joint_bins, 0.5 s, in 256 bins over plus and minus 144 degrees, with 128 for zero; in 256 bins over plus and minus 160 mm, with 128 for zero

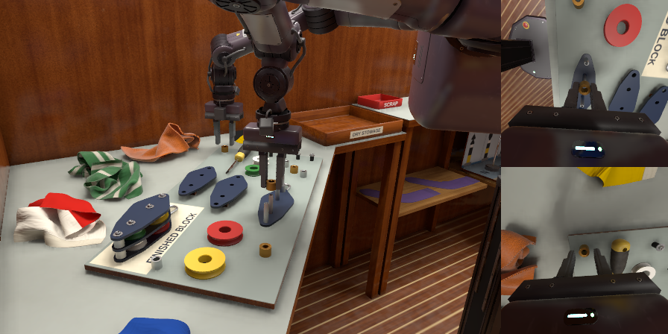R joints 93 26 -126 46 -65 26 24, 628 -329 52, 0 0 -100, -100 -1 0, 36. L joints 100 18 -111 110 -70 3 91, 388 31 94, 0 0 -100, 100 1 0, 21. Torso joints 731. Base. Camera 223 736 416, 27 -89 -37, -96 -29 0

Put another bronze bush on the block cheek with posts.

126 127 128 126 129 128 128 22 125 127 126 126 130 125 127 23 128 128 128 128
